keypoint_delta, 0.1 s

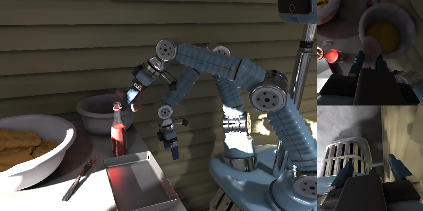R 69 642 1045, 20 98 7, -34 1 94, 94. L -94 305 847, -58 79 19, 30 -1 95, 34. Camera 1206, 1 37 93, 100 -1 0

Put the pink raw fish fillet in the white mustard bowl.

R500500500 L473507534482485502484485511
